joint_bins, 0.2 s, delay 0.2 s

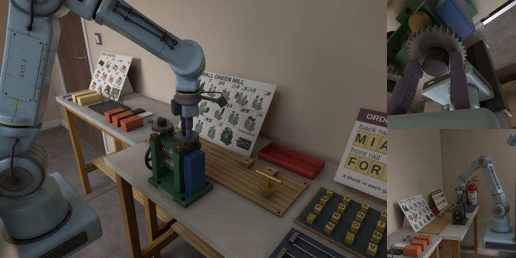R joints 22 15 -11 110 -13 66 153, 428 -218 1070, 1 2 -100, -44 -90 -2, 38. Torso joints 519. Base. Camera 0 -670 1369, 64 64 -42, 71 -71 -1

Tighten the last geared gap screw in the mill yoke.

137 131 142 124 124 131 50 135 128 128 128 128
